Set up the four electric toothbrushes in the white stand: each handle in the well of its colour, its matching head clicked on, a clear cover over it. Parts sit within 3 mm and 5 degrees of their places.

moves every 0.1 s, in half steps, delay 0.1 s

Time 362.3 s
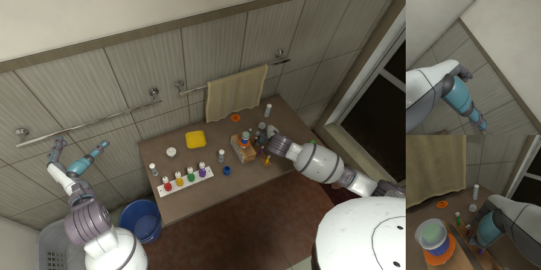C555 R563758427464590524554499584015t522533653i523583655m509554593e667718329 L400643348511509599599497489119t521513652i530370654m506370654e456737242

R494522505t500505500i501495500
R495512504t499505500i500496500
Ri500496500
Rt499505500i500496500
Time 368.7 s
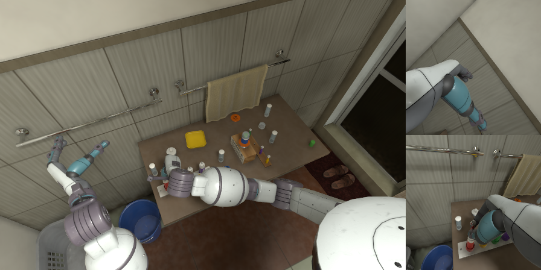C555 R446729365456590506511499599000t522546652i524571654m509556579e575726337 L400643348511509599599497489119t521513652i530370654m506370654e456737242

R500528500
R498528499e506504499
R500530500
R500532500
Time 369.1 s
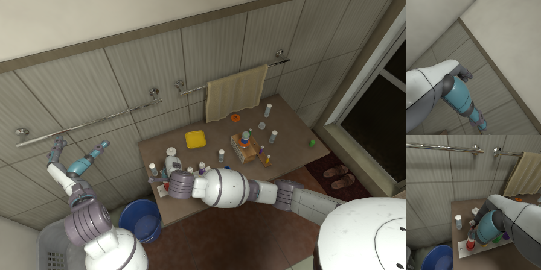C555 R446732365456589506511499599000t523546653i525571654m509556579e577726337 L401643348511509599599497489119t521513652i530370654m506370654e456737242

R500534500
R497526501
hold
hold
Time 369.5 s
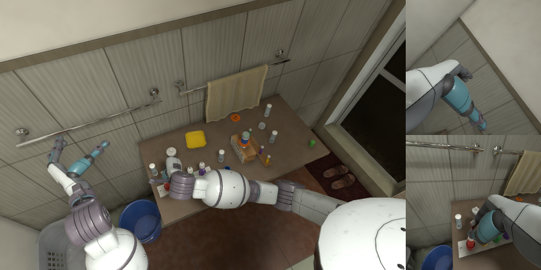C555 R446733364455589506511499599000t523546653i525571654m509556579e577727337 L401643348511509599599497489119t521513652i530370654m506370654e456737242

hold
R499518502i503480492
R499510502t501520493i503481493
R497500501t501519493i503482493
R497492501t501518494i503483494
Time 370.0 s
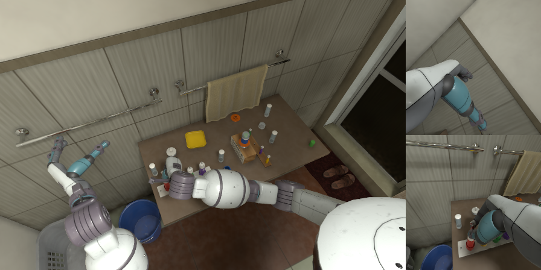C555 R446733364456590506511499599000t522546653i524571654m509556579e577727337 L400643348511509599599497489119t521513652i530370654m506370654e456738242

R499492502t502517494i503484494
R500494500
R501502498t503516495
R500508500
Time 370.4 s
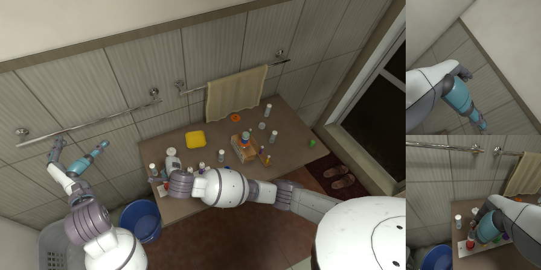C555 R446732365457590505511499599000t521546653i525571654m509556579e576727337 L400643348511509599599497489119t521513652i530370654m506370654e456737242

R500508500
hold
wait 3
Rt502512496i501488496
Rt501504499i501496499
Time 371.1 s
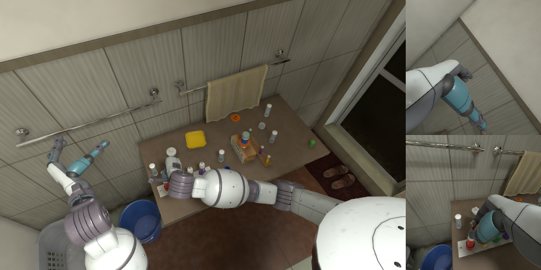C555 R446733365456590505511499599000t521546653i525571654m509556579e576727336 L400643348511509599599497489119t521513652i530370654m506370654e456737242

R499500502t500499500i500501500
hold
Rt500499500i500501500
hold
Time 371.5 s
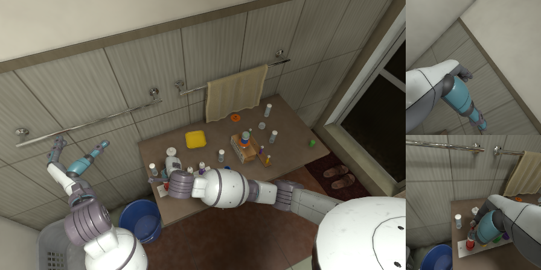C555 R446732365457590505511499599000t521544653i525573655m509556579e576727337 L400643348511509599599497489119t521513652i530370654m506370654e456737242

Rt500497500i500503500
Rt500492500i499507500m500499504
Rt500488500i498511500m500500507
Rt500491500i498508500m500500507
Rt500496500i499504500m500500508
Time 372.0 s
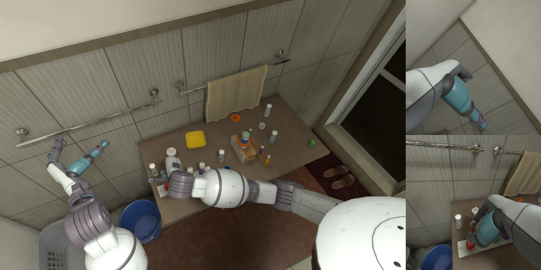C555 R446733365457590505511499599015t521533653i523583655m509555585e576727337 L400643348511509599599497489119t521513652i530370654m506370654e456737242

Rm500500503
Rm500500503
Rm499500503
R501500498
R504494498
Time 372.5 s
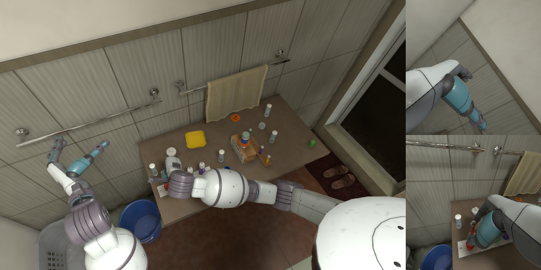C555 R446732365457590505511499599016t521533653i523584655m508555591e576727337 L400643348511509599599497489119t521513652i530370654m506370654e456737242

R508486498m500500502e502494508
R514472500e503492514
R522464500500502500500e505492513
R535466502500504500500
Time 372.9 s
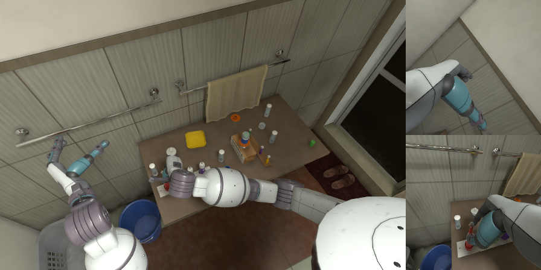C555 R448728364456590506511499599016t521533653i523584655m508555592e577726339 L400643348511509599599497489119t521513652i530370654m506370654e456737242

R550470505502504501500
R569480509501506503500
R584486511502510504500e567512505
R599492514502512504500e581512505
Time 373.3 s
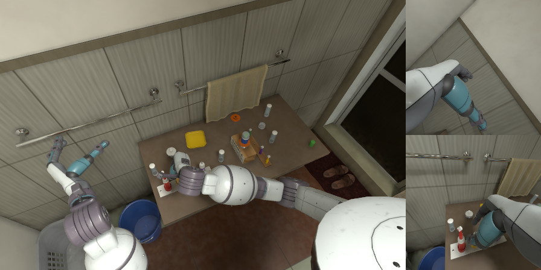C555 R460723366455589508515499599016t521533653i523584655m508555593e587728340 L400643348511509599599497489119t521513652i530370654m506370654e456737242

R605496516502512504500e590514499
R608502516502514504500e595516492
R608506516502514504500e600512488
R609510518504514505500e602508485
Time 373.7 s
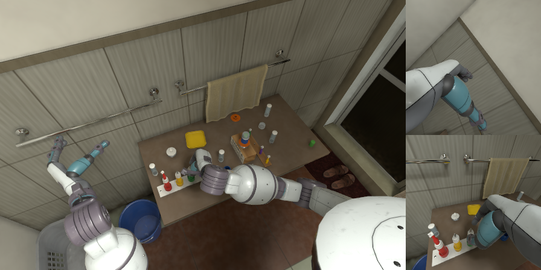C555 R482722369453587514525498597016t521533653i523584655m508555593e608731338 L400643348511509599599497489119t521513652i530370654m506370654e456737242

R609512518504514505500e604506482
R607516517502514504500e607502478
R606516519501514506500e607496474
R606518519503514507500e610490471
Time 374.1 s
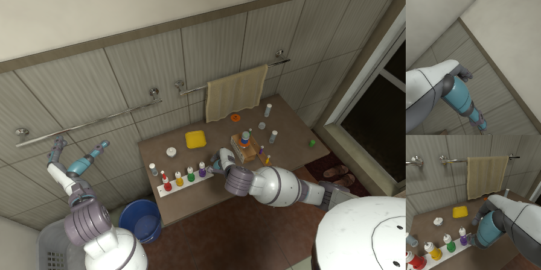C555 R505725374451585520534497594016t521533653i523584655m508555593e630731334 L400643348511509599599497489119t521513652i530370654m506370654e456737242

R607522517504514505500e612486467
R604522518504514505500e610480466
R604524518502514504500e610474463
R604528518502514504500e609468461
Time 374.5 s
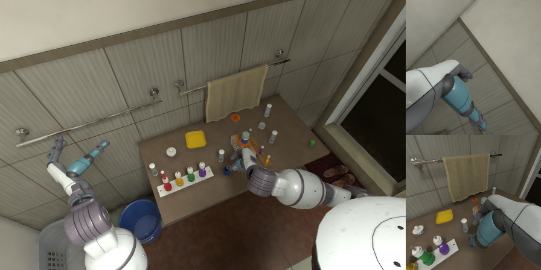C555 R527729378449582527544498590016t521533653i523584655m508555593e654727327 L400643348511509599599497489119t521513652i530370654m506370654e456737242

R603528519504514505500e608460460
R603530519504514505500e605454460
R603532519504514505500e601448462
R603534519504514505500e595444463
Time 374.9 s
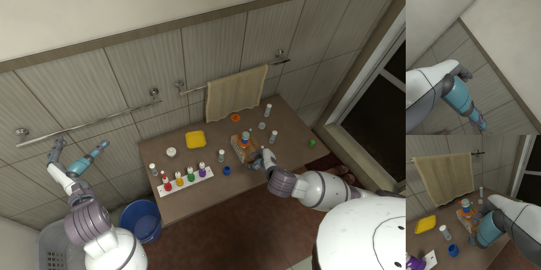C555 R549735383449579534552498585016t521533653i523584655m508555593e677717318 L400643348511509599599497489119t521513652i530370654m506370654e456737242

R600536520504514505500e588440463
R595538521502514504500e579440466
R590538520502512504500e566442470
R577538519502512504500e550452476
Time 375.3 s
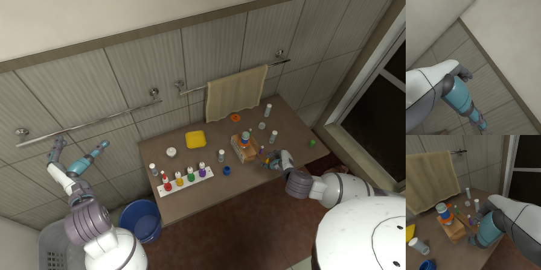C555 R570743388449576540560499580016t521533653i523584655m508555593e694704311 L400643348511509599599497489119t521513652i530370654m506370654e456737242

R561536517502510504500
R539530517
R523528513500504500500
R507518512500504500500
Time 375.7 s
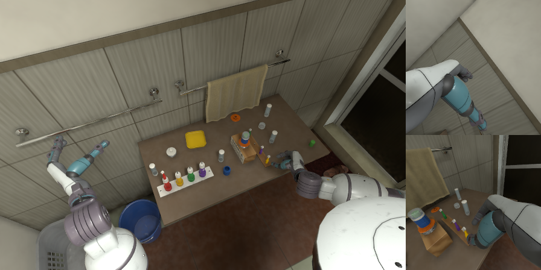C555 R581750391449575543564499576016t521533653i523584655m508555593e699699308 L400643348511509599599497489119t521513652i530370654m506370654e456737242

R497514508
hold
R499502502
hold
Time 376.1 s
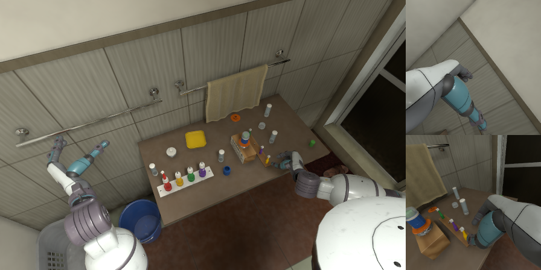C555 R581753393450575544566500575016t521533653i523584655m508555593e698701308 L400643348511509599599497489119t521513652i530370654m506370654e456737242

hold
R494510505
R487522513
R478532519e475530505
R476536520t501501500i500499500e471532507
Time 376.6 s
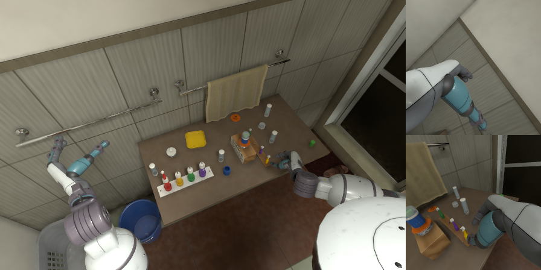C555 R580756395450575544566500575016t521533653i523584655m508555593e695705308 L400643348511509599599497489119t521513652i530370654m506370654e456737242

R476532520t500504500i500495500
R483528515
R488516511t500504500i500495500
R494512505t500504500i501495500
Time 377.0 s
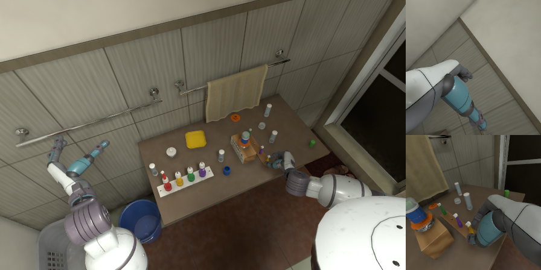C555 R575762399450575544566500575010t521537653i523579655m508555593e690710309 L400643348511509599599497489119t521513652i530370654m506370654e456737242

Ri501495500
Rt500503500i501495500
Rt500504500i500495500
Ri500496500
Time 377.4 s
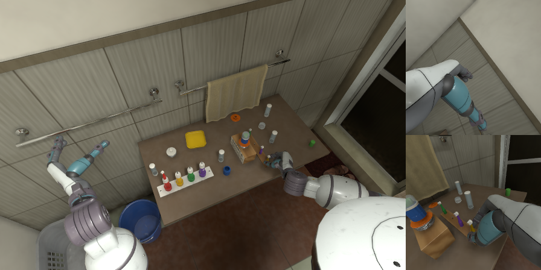C555 R574763399450575544566500575004t522540653i524574655m508555593e689711309 L400643348511509599599497489119t521513652i530370654m506370654e456737242

Rt500504500
Rt500499500i500499500
R500498500t500503499i501495499m500500499
R500492500t500505499i501493498m500499496
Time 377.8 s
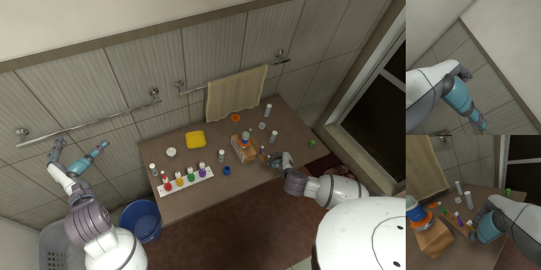C555 R574763399450575544566499575001t522542653i524572655m508555593e689711309 L400643348511509599599497489119t521513652i530370654m506370654e456737242

R500482500i501494498
R500468500t501507498i501494498m500500496
R496456499m500500496e507484515
R483450496500498500500t501507498m500500496e501488520
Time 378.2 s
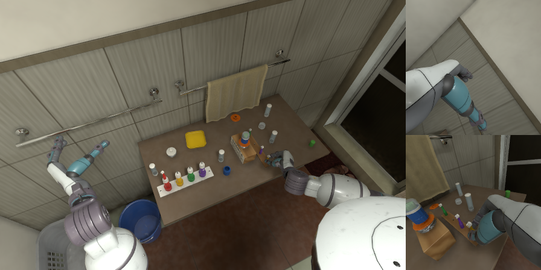C555 R574758399450575544566499575000t521543653i524570655m508554588e690709310 L400643348511509599599497489119t521513652i530370654m506370654e456737242

R468450493500496500500i501494498m500500496
R447450488500494500500i501493498m500500496
R430444486499492502500t501507498m500500496e456530526
R416446481499490502500t501508498m500500496e443538531
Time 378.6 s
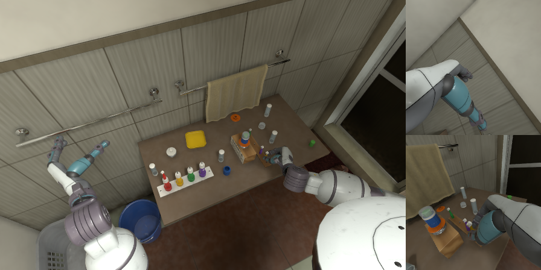C555 R566747397448574543563499578000t521543653i525570655m508554583e685712314 L400643348511509599599497489119t521513652i530370654m506370654e456737242

R408450478499490502500e430544532
R402454477497490501500i501492498m500501498e418548531
R399456477497488501500m500502498e413544532
R398462476499488502500e410542533
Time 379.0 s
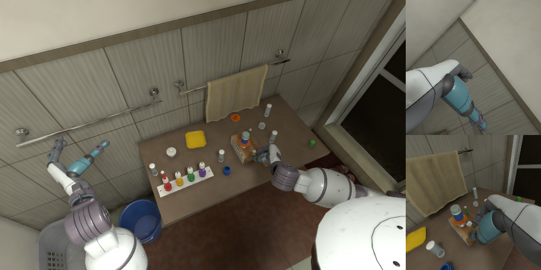C555 R547736392445575538558501582000t521543653i524570655m508555580e668722321 L400643348511509599599497489119t521513652i530370654m506370654e456737242

R398466476499488502500t502509498e405540532
R397466478499488502500t502508498e402534530
R397468478499488502500t502507498i501493497e400528529
R395472477499488502500t501506499i501494498e400524526
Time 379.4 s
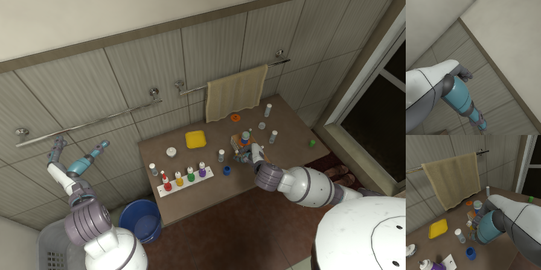C555 R525728386442575533550502586000t521543653i524570655m508556578e648729328 L400643348511509599599497489119t521513652i530370654m506370654e456737242

R394476474499488502500m500499501e398520525
R393478476499488502500t501507498i501493498e398514522
R395480477499488502500t501508498e400510519
R393482476499488502500t501507498e401508514
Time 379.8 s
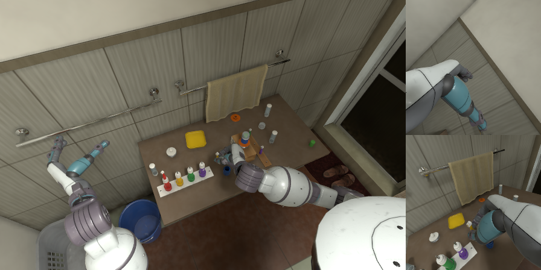C555 R502723381439575527543503590000t521543653i524570655m508555579e626733332 L400643348511509599599497489119t521513652i530370654m506370654e456737242

R393488476497488501500i501493498e402504513
R393492476497488501500t502506498e407500509
R398494476499488502500i501494498e413498506
R407500477499490502500t502505498e424498501
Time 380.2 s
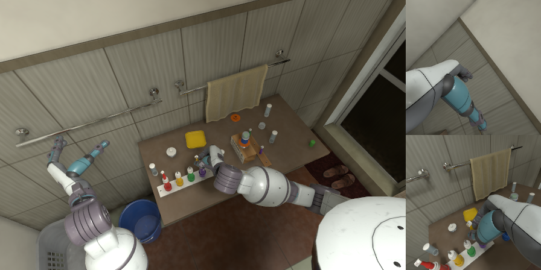C555 R479721375437575521535504594000t522543653i524570655m508555579e606733335 L400643348511509599599497489119t521513652i530370654m506370654e456737242

R419508481499492502500t501506498m500500501e438498499
R439510487499494502500t501509497i501491497e456498497
R458516491499494502500t502512497i502488496m501500500e473502494
R477518494t502513497e492504494
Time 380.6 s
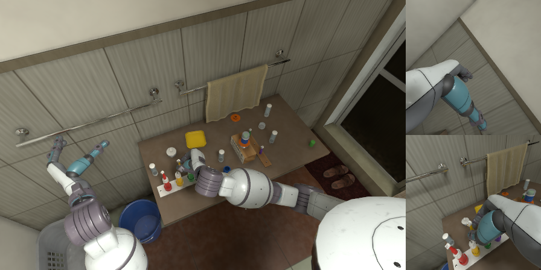C555 R464722371436575517530505595000t522543653i524570655m509555580e595733334 L400643348511509599599497489119t521513652i530370654m506370654e456737242

R492516497m500500499
R500510500i502488496
R500504500t502511496i502489496
Rt501509497i501490497
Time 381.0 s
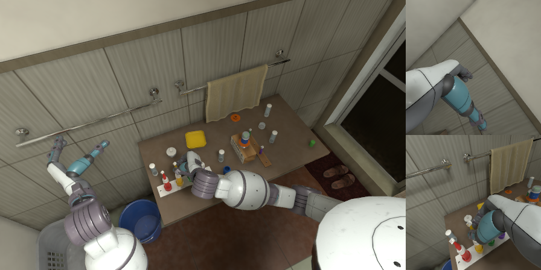C555 R462725371435575516529505596000t522544653i524570655m509555579e595733333 L400643348511509599599497489119t521513652i530370654m506370654e456737242

Rt501508497i501491497
hold
R501504498
R501506498501500498500t502510497i502490496
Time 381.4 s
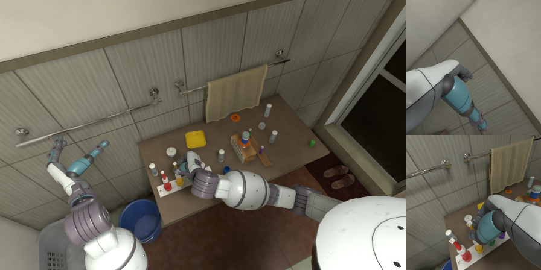C555 R461725371435574516529505596000t522543653i524570655m509555579e595733333 L400643348511509599599497489119t521513652i530370654m506370654e456737242

R500510500t502512497i502488496
R500510500
R500512500t502513496
R500512500
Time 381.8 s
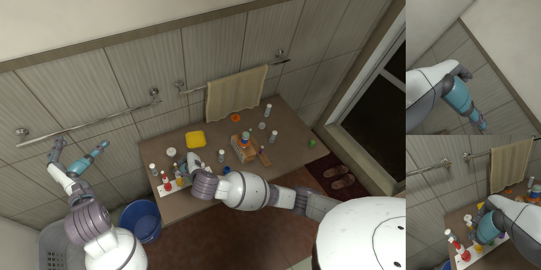C555 R462727371436575516529504596000t522544653i524570655m509555579e595734332 L400643348511509599599497489119t521513652i530370654m506370654e456737242

R500510500t502511497m500501499
R502508501i502489496
R502504501t502510497
R500502500t502510497
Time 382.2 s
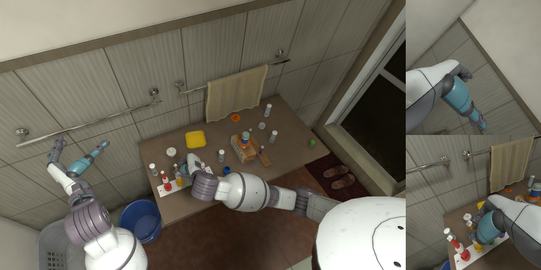C555 R462729371436575516529504596000t522544653i525570655m509556578e596734332 L400643348511509599599497489119t521513652i530370654m506370654e456737242

Ri501490497
hold
Rt502511496i502489496
R500506500
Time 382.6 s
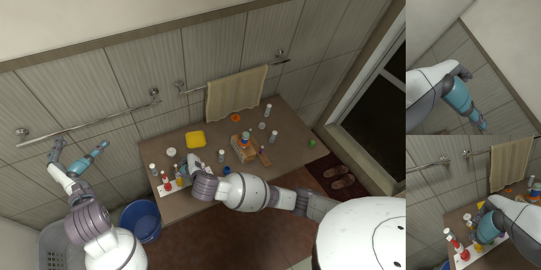C555 R462729371436575516529504596000t522544653i524570655m509556578e596734332 L400643348511509599599497489119t521513652i530370654m506370654e456737242

R500510500t502513496i502487495m500499501
R500516500t503521493i503480492e507500500
R500522500t503524492i504477491e509502501
R500526500500500500500
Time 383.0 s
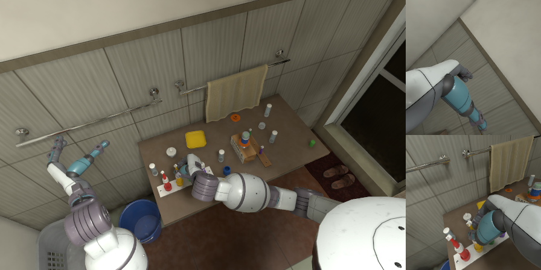C555 R462731371435575516529504596000t522544653i525569655m509555579e597734332 L400643348511509599599497489119t521513652i530370654m506370654e456737242

R500526500i502477490
R501526503i496476489
R501530503
R498530503
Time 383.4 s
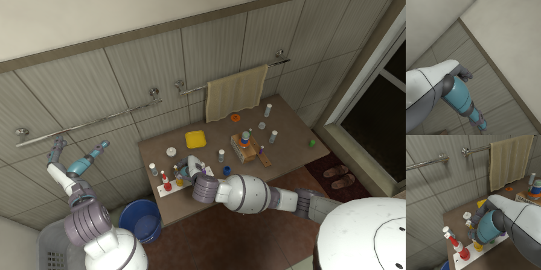C555 R462733370435574517529504596000t523545653i528570655m509555579e598735330 L401643348511509599599497489119t521513652i530370654m506370654e456738242

R499526502
R499526502
hold
hold
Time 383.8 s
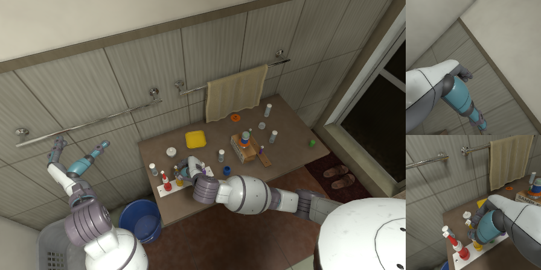C555 R462734370434573517529504596000t524545653i529570655m509555579e598735330 L401643348511509599599497489119t521513652i530370654m506370654e456738242

hold
R498516503t500520492i499478490m500501499
R499508502t500519493i499479491
R498500503t500518494i500480492e495494507
R499496502t502518494i502481492
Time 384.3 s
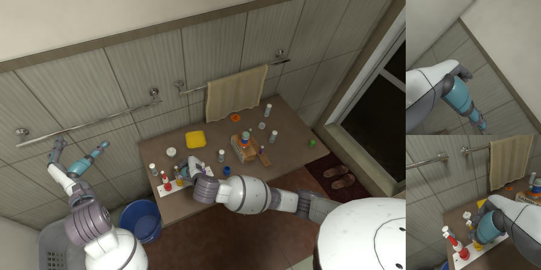C555 R462733370435574517529504596000t522545652i526570655m509556578e598735331 L400643348511509599599497489119t521513652i530370654m506370654e456738242

R499494502t502517494
R500496500i501482493
R500502500t503516495
R500508500
